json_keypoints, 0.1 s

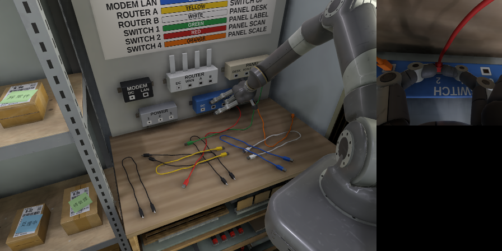R 745 -330 78, 58 -7 -81, 17 98 4, 7, tips 0 -17 158, 30 126 156, 0 13 160, -30 126 155. Base. Camera 2 438 711, 68 -44 -59, -56 -82 -4
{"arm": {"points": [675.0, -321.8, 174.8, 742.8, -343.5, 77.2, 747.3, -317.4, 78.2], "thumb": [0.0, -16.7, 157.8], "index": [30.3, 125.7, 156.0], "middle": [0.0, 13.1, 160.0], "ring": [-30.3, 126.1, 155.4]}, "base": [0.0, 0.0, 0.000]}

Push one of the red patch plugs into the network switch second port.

{"arm": {"points": [676.6, -320.4, 174.6, 743.2, -341.9, 76.4, 747.7, -318.5, 77.3], "thumb": [0.0, -17.7, 157.3], "index": [30.3, 126.0, 155.7], "ring": [-30.3, 127.1, 155.4]}, "base": [0.1, 0.0, 0.000]}
